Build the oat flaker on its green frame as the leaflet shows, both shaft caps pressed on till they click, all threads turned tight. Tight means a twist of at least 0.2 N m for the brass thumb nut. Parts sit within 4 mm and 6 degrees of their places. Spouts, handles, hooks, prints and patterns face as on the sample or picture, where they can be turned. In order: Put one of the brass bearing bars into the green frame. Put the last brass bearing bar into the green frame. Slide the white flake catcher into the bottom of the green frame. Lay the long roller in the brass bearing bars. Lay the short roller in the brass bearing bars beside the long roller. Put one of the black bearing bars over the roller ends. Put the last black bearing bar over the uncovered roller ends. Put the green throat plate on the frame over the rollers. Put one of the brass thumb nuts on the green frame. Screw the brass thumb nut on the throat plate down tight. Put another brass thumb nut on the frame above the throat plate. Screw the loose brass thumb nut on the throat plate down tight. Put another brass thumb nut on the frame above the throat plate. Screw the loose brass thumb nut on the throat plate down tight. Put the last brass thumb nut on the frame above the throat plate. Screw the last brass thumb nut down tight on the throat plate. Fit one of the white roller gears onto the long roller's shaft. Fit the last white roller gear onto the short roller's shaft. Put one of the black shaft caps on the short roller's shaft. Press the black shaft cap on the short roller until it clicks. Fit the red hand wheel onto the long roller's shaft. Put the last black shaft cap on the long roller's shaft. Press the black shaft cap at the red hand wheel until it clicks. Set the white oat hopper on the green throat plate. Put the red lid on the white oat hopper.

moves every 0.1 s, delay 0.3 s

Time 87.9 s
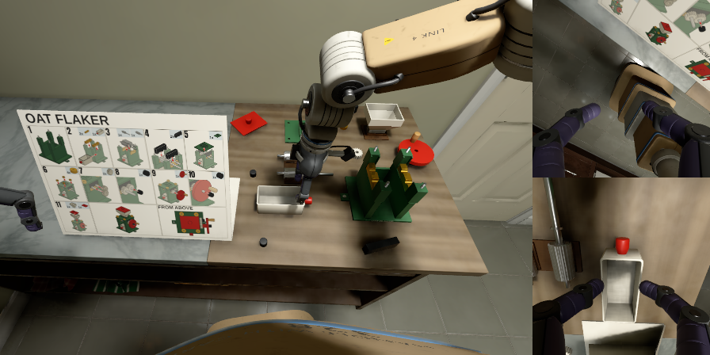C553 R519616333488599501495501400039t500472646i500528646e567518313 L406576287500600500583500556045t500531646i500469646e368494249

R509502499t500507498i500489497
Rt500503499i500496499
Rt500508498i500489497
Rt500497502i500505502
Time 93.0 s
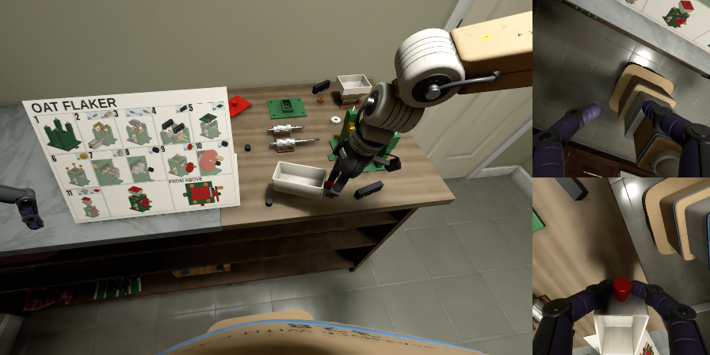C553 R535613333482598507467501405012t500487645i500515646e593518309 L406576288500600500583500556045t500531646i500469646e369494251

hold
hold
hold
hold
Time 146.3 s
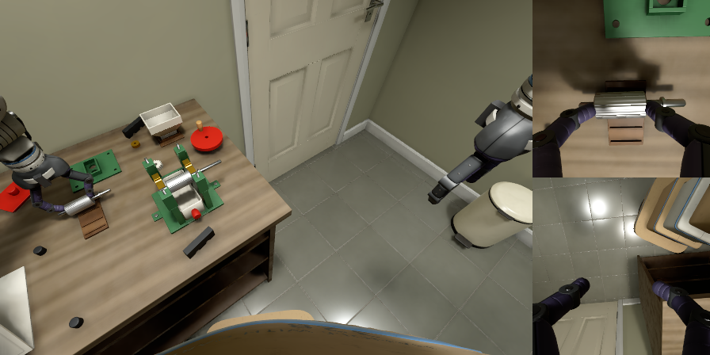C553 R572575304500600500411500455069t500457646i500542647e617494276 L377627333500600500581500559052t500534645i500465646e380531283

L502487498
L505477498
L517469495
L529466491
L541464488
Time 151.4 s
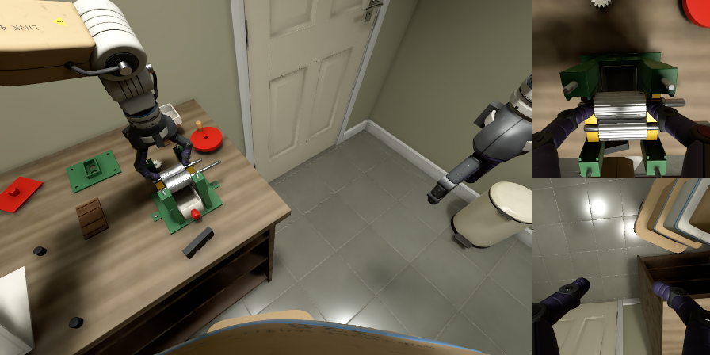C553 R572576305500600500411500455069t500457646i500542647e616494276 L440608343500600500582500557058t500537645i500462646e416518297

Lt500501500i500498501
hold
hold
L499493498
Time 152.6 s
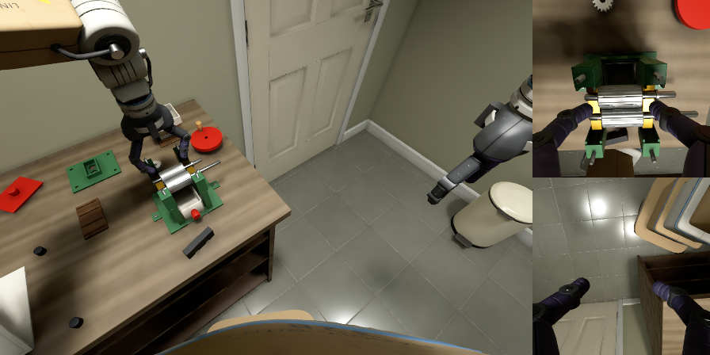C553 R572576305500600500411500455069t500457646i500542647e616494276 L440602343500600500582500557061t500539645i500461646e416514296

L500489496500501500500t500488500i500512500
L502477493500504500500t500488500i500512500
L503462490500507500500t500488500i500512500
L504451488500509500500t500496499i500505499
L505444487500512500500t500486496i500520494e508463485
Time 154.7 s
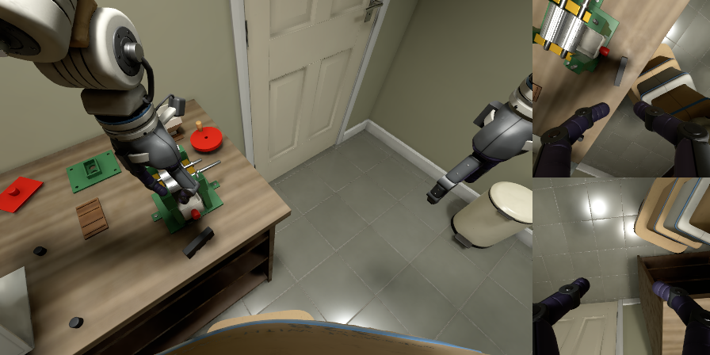C553 R572576305500600500411500455069t500457646i500542647e616494276 L457588307500600499590500457025t500522646i500480647e412493286

L499550499501510500500
L499538499501507499500
L499524499501504499500
L499513498
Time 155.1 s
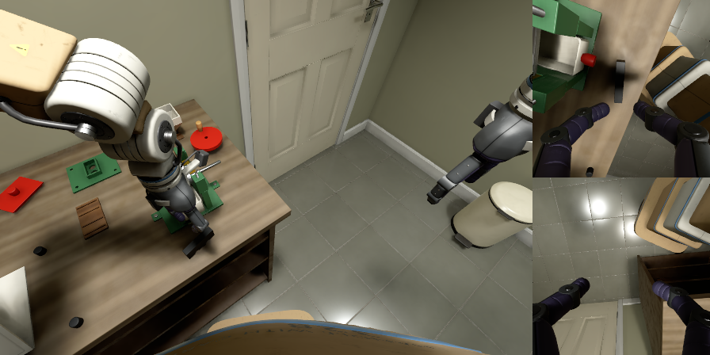C553 R571576305500600500411500455069t500457646i500542647e616494276 L457610307499600499581500442025t500522646i500480647e415505293

hold
L499499499500500500500
hold
hold
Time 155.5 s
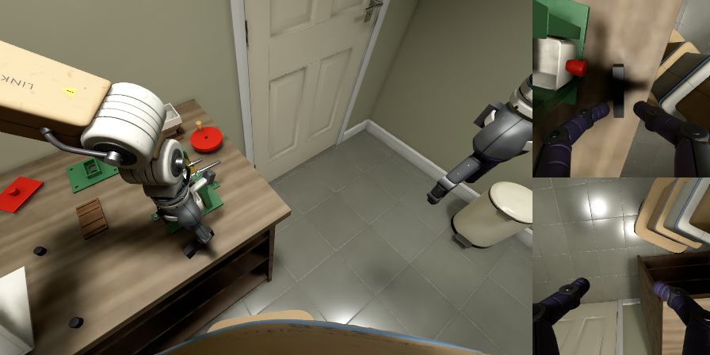C553 R571576305500600500411500455069t500457646i500542647e616494276 L457620307500600500578500437025t500522646i500480647e417514296

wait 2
L498508499500501500500
L497517499500502500500
L496523499500502500500
L497523499
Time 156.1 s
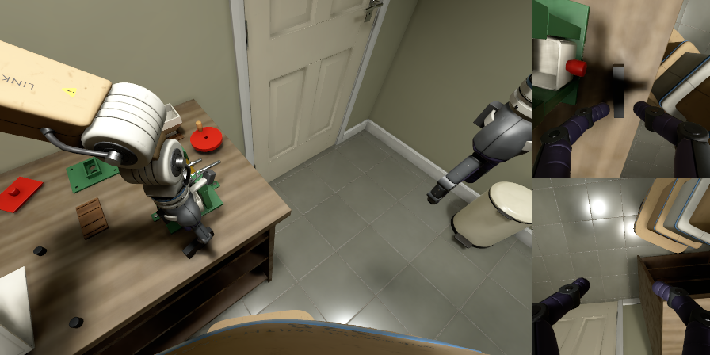C553 R571576305500600500411500455069t500457646i500542647e616494276 L457620307500600500578500437025t500522646i500480647e417515297

L498520499501501500500
L499514499
L499507499
hold
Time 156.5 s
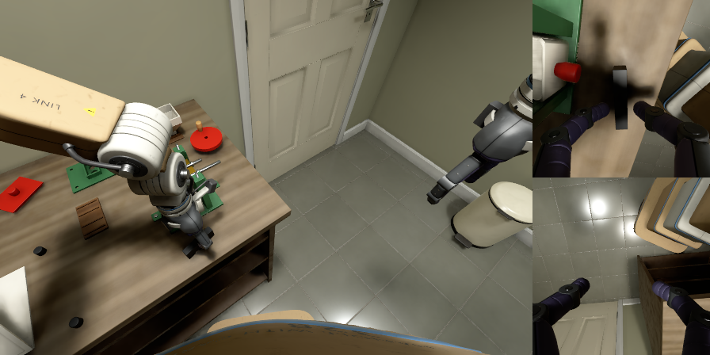C553 R571576305500600500411500455069t500457646i500542647e616494276 L456629307500600499577500436025t500522646i500480647e418522298

hold
hold
hold
hold
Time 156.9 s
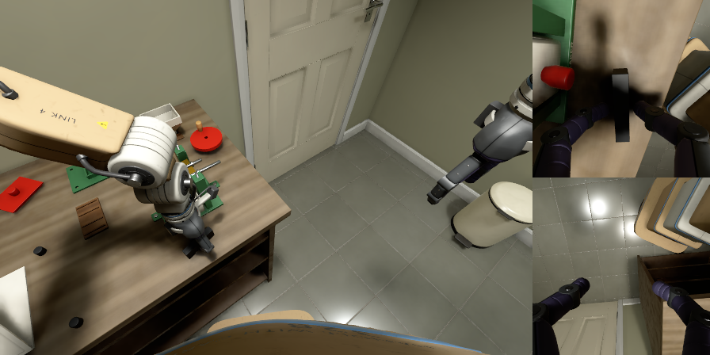C553 R571576305500600500411500455069t500457646i500542647e616494276 L456633307500600500576500435025t500522646i500480647e418524298

L500499500
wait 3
Lt500496500i500505500
hold
Lt500496500i500505500
Lt500496500i500505500
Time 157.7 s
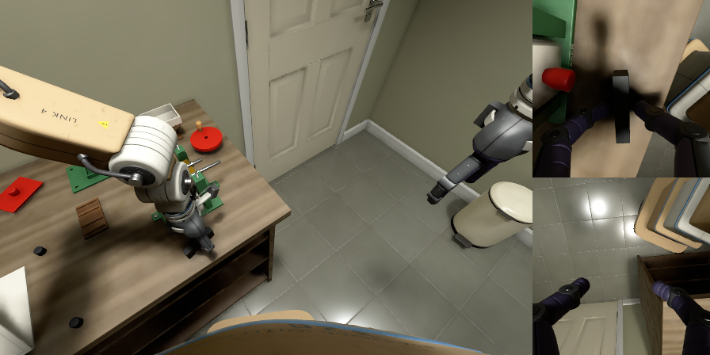C553 R571576305500600500411500455069t500457646i500542647e616494276 L456633307500600500576500435025t500521646i500480647e418524298

Lt500496500i500505500
Lt500496500i500505500
Lt500495498i500509496
Lt500484492i500525486
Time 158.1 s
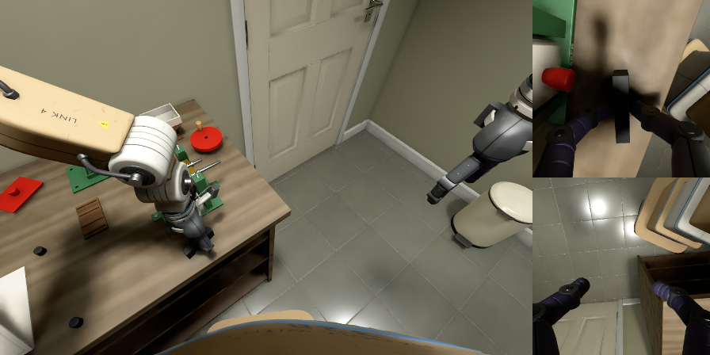C553 R571576305500600500411500455069t500457646i500542647e616494276 L456633307500600500576500435015t500517646i500485647e418524298

Lt500473485i500538474
Lt500471483i500541472
L499492498t500471483
L498482498500499500500
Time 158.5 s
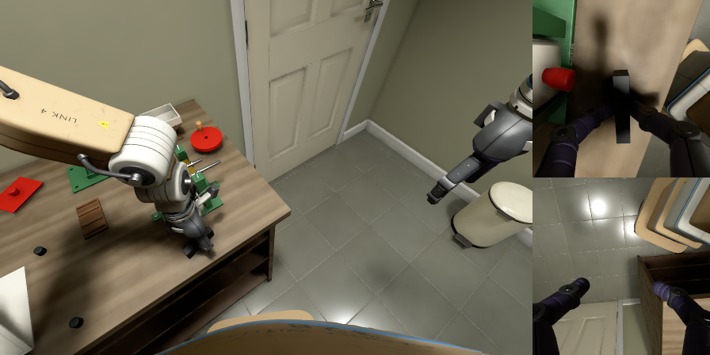C553 R571576305500600500411500455069t500457646i500542647e616494276 L456633307500600500576500435010t500515645i500488646e418524298

L491471495500494500500
L480462489500489500500
L469456484500483500500
L463454481500478499500
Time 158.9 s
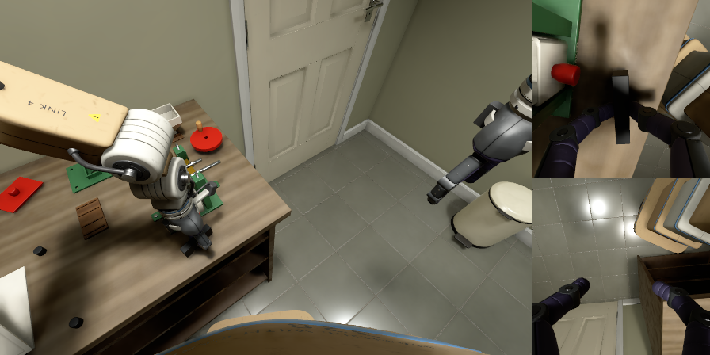C553 R571576305500600500411500455069t500457646i500542647e616494276 L456628307500600500577500436009t500514645i500488646e417521298

L460454480499474500500
L458452480499471500500
L460454484499470500500
L461453491499469500500
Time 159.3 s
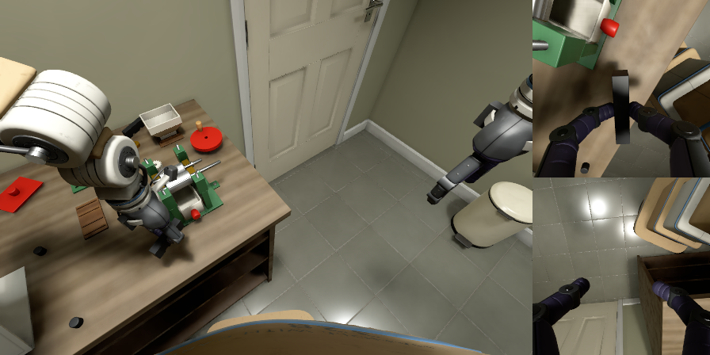C553 R571576305500600500411500455069t500457646i500542647e616494276 L443610301501600501591500459009t500514645i500488646e403509292

L470461509499468501500
L488477535499469501500
L504493554499470501500e527501522
L515505559499473501500e538508533
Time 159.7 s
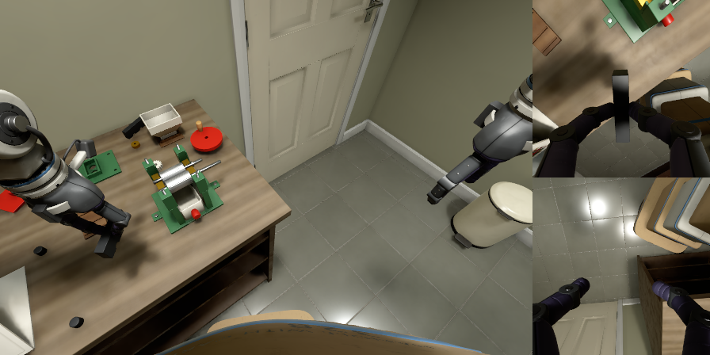C553 R572576305500600500411500455069t500457646i500542647e616494277 L427591297501600501600499501009t500514645i500488646e384497276

L519510558500476500500e542513535
L519511552501480500500
L515512540502486500500
L509514524501492500500
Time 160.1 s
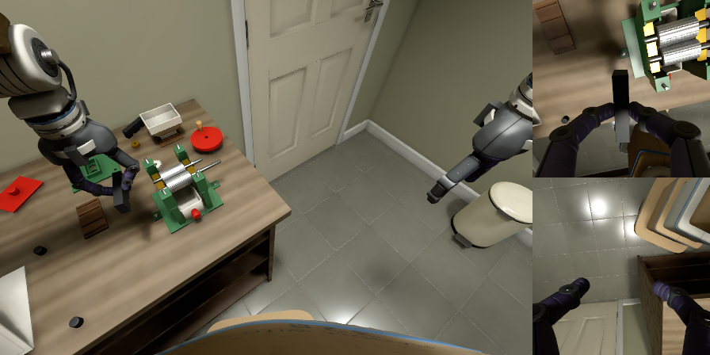C553 R572575305500600500411500455069t500457646i500542647e616494276 L429589318500600499591500541009t500514645i500488646e392497280

L503512511501497500500
L500507504
hold
L500499498501500500500
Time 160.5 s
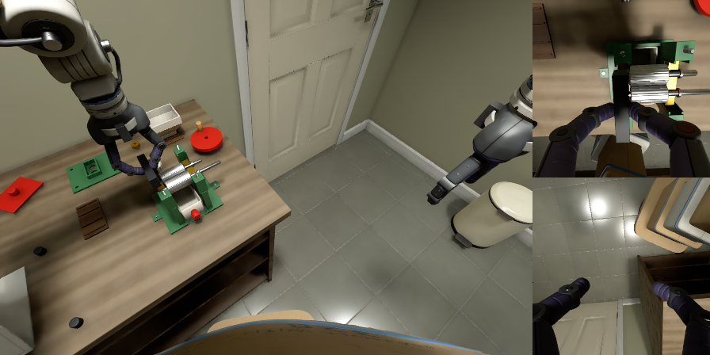C553 R572576304500600500411500455069t500457646i500542647e616494276 L435596333500600499582500557009t500514645i500488646e405504291

hold
hold
L499502499500500501500
L499504499499500501500
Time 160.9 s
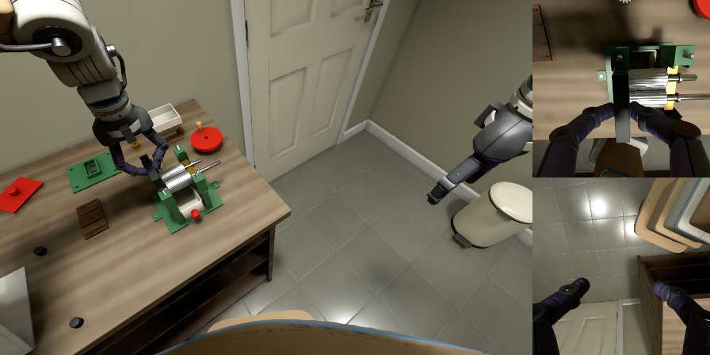C553 R572576305500600500411500455069t500457646i500542647e616494276 L435596333500600500582500557009t500514645i500488646e406505291

L499505499
L499503499
L499502499
L499501498
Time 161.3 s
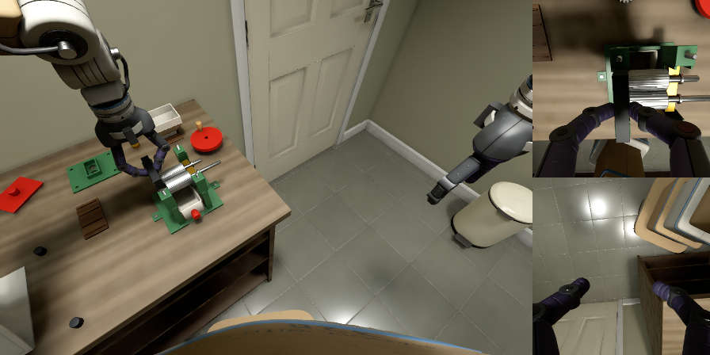C553 R572576305500600500411500455069t500457646i500542647e616494276 L435598334499600499582501557009t500514645i500488646e407506292

L499501498
hold
L500500498
L500500497
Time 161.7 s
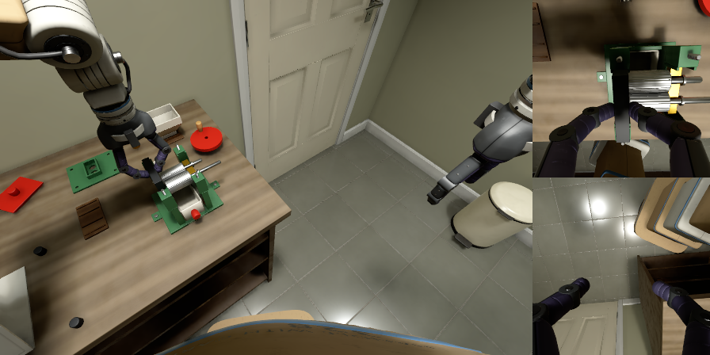C553 R572576305500600500411500455069t500457646i500542647e616494276 L435599334499600499582501557009t500514645i500488646e407506292

L500500497
L500500498
L499501498
L499501499
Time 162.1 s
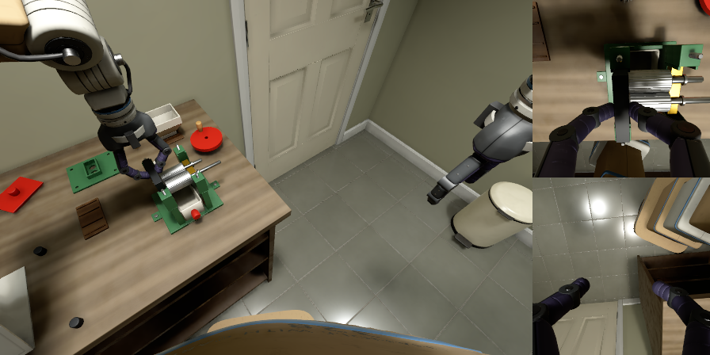C553 R572576305500600500411500455069t500457646i500542647e616494276 L435599333499600499582501557009t500514645i500488646e407507292

L499501499
hold
hold
hold
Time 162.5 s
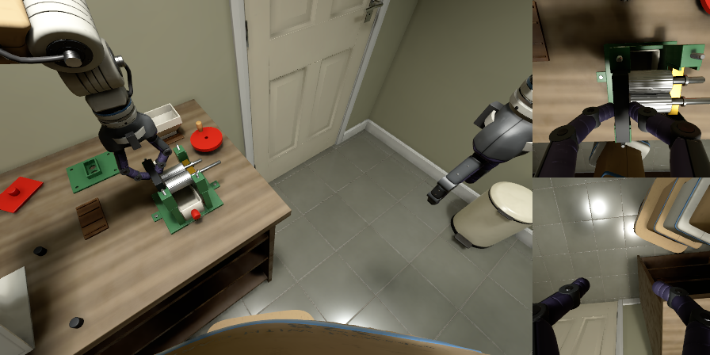C553 R572576305500600500411500455069t500457646i500542647e616494276 L435600333499600499582501557009t500514645i500488646e407507292

L499506499
L499514499
L499514498
L500510498
hold
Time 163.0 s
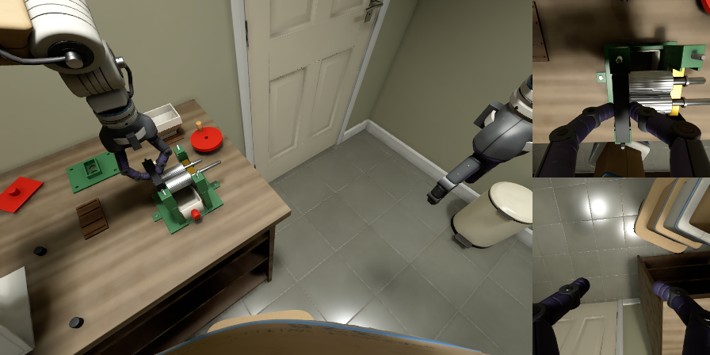C553 R572576305500600500411500455069t500457646i500542647e616494276 L435601334499600499582501557009t500514645i500488646e407508293

hold
L499500499500500500500
hold
hold
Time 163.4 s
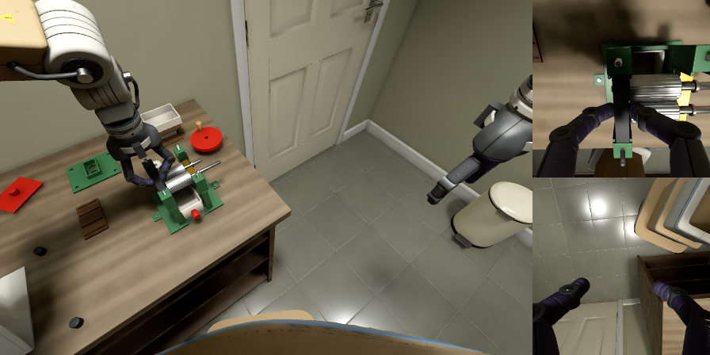C553 R572576305500600500411500455069t500457646i500542647e616494276 L435606333499600499582501557009t500514645i500488646e407511294

Lt500478489i500532481
Lt500492497i500512495
Lt500501500i500499500
Lt500503500i500497500
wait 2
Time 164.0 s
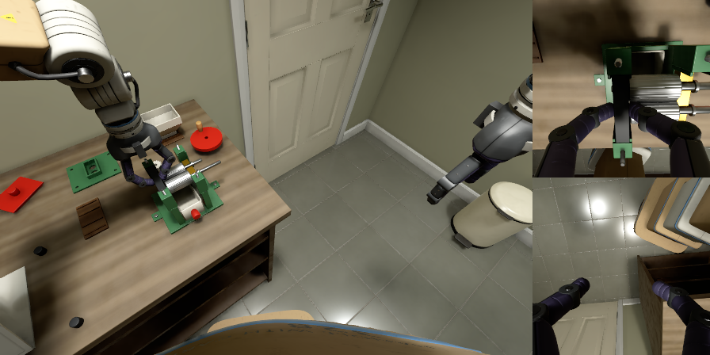C553 R572576305500600500411500455069t500457646i500542647e616494276 L435606334499600499582502557010t500514645i500487646e407511294

hold
Lt500499500
hold
hold
L499488498t500503500i500496500
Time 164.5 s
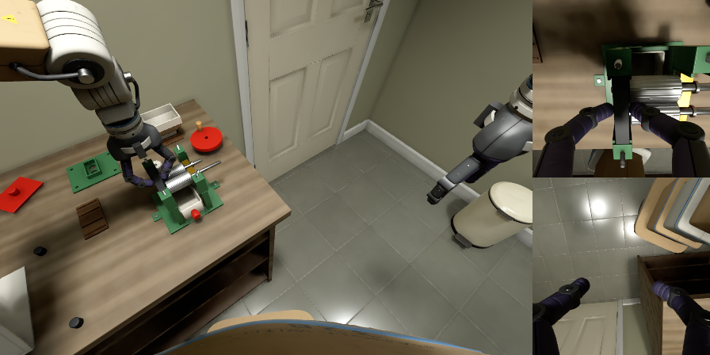C553 R572576305500600500411500455069t500457646i500542647e616494276 L435607334499600499582502557015t500517645i500485646e407511294

L497479498500499500500t500504501i500495501
L483476499501494500500t500504501
L467479500502488501500t500503501
L451486501503482501500
L442492501504478501500i500499500
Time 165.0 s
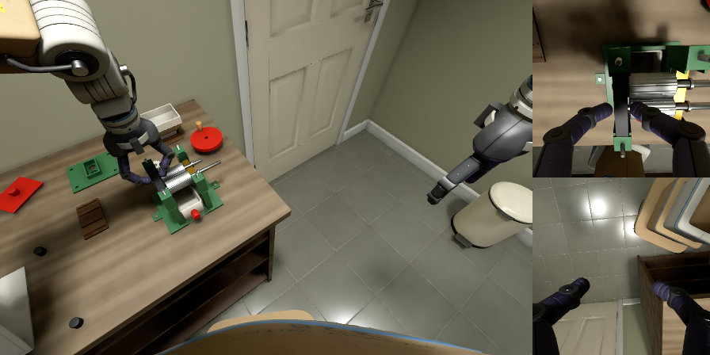C553 R572576305500600500411500455069t500457646i500542647e616494276 L434601333499600499581501558021t500519645i500481646e405507292

L439496501504475500500e464509484
L439496501505473500500
L439497501506471500500
L440496501506470500500
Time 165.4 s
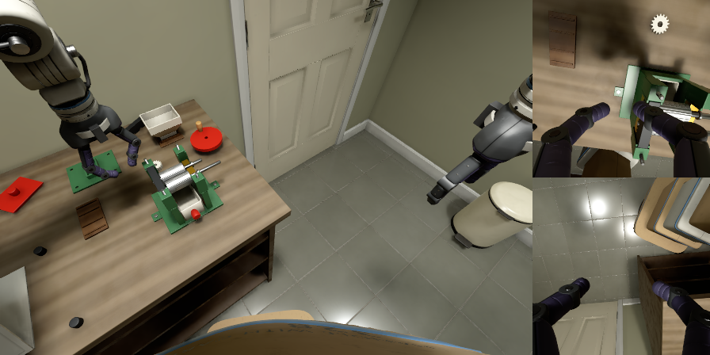C553 R572576305500600500411500455069t500457646i500542647e616494276 L414596335498600503563499578025t500521646i500480647e391507285

L439496501506468499500
L439496501507466498500
L441497501508465497500
L440497501508464496500
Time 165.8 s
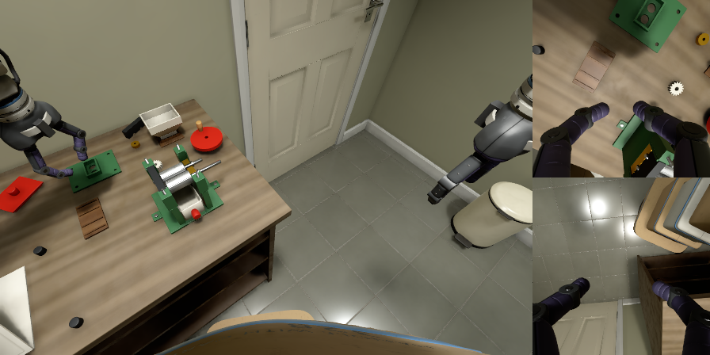C553 R572575305500600500411500455069t500457646i500542647e617494276 L391595337497600509530492595025t500521646i500479647e381509279

L441496501508465496500
L439495501508464495500
L440496498508464494500
L441498494509464494500
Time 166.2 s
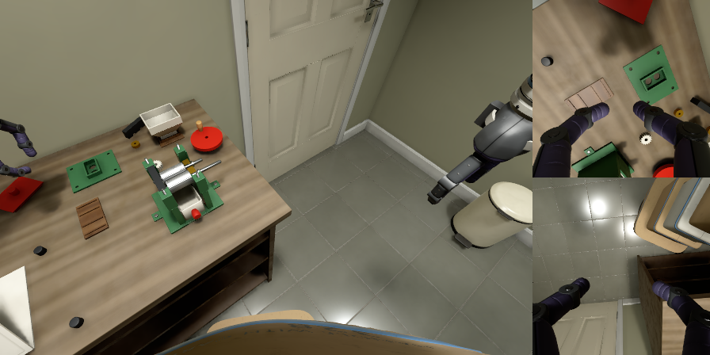C553 R572575305500600500411500455069t500457646i500542647e617494276 L363594338495598518474481595025t500521646i500479647e372514272

L444500486509465494500
L446502476509466493500
L453505465509468492500
L459507456509468491500
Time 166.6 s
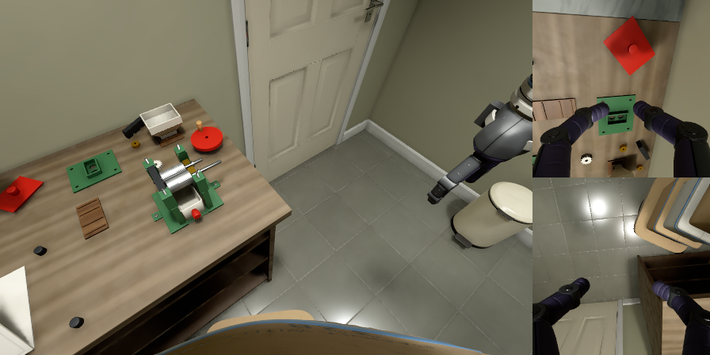C553 R572575305500600500411500455069t500457646i500542647e617494276 L338594338493596526429477566025t500521646i500479647e370520271

L466508450508471491500
L472509448507474492500
L474510447507475492500
L475509447507477492500
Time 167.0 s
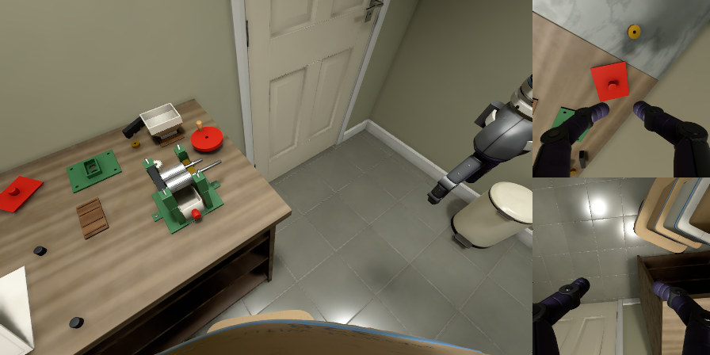C553 R572575305500600500411500455069t500457646i500542647e617494276 L320596326491594533406481528025t500521646i500479647e362524261

L476508451506481493500
L479507458505485494500
L485506467503490496500
L491503478502494498500
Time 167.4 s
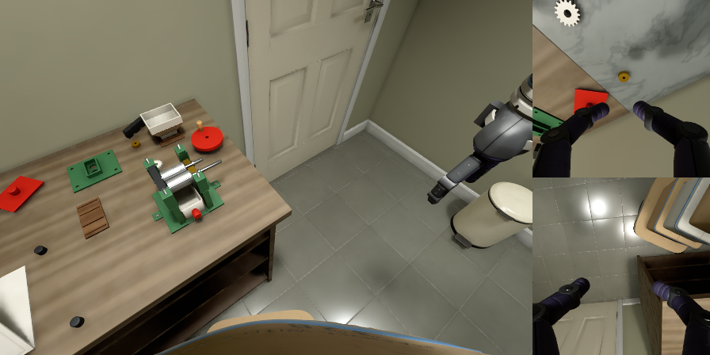C553 R572575305500600500411500455069t500457646i500542647e617494277 L307601304490591539401493491025t500521646i500479647e354529240

L496500488
hold
hold
hold
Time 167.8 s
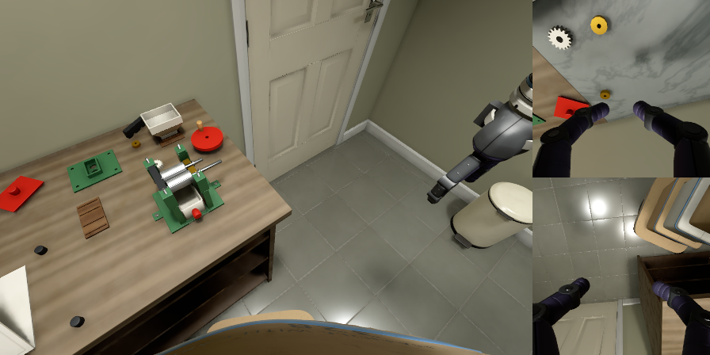C553 R572575305500600500411500455069t500457646i500542647e617494277 L299604291489590542403500475025t500521646i500479647e353531232

L501498499
B500500499
B499500491
B497501475
B496502458
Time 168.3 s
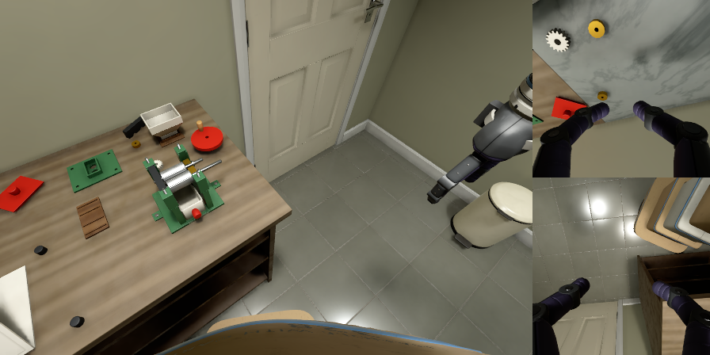C553 R572575305500600500411500455069t500457646i500542647e617494277 L299604290489590542403500474025t500521646i500479647e353532232

B494502445
B493502435
B493503432
B493503433
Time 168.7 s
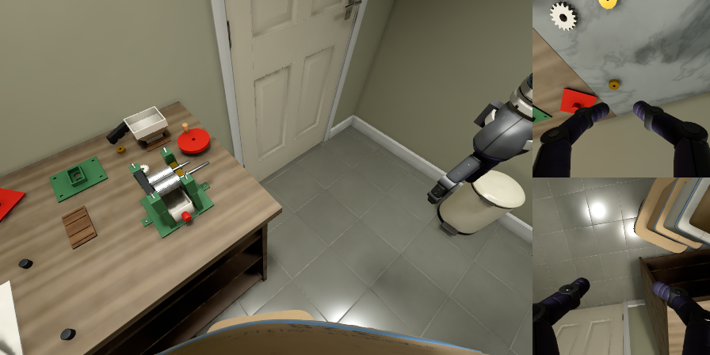C553 R572575305500600500411500455069t500457646i500542647e617494277 L299604290489590542403500474025t500521646i500479647e353532232

B494503439
B495502452
B497501468
B498500484
